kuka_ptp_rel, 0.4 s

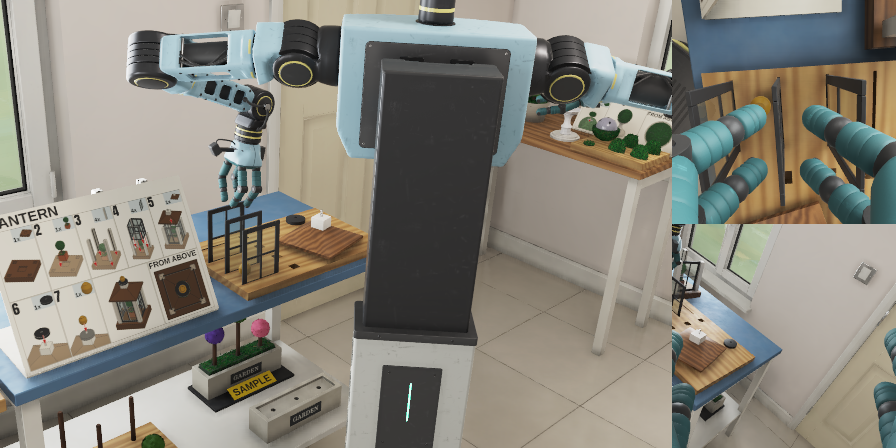R joints 27 79 -36 85 -14 70 147, 491 -314 446, 30 95 -12, 88 -22 43, 112, tips 19 -66 131, 19 66 131, -19 66 131, -19 -66 131. L joints 32 85 -63 123 -114 78 82, 306 379 197, -13 16 -98, 77 64 0, 20, tips 19 18 131, 19 -18 131, -19 -18 131, -19 18 131. Torso joints 840. Base. Camera -1341 139 879, 91 1 -41, 3 -100 5

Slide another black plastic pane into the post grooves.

L: PTP_REL {A1 -0.49, A2 -0.81, A3 -0.29, A4 -0.75, A5 -0.63, A6 -0.32, A7 1.28}
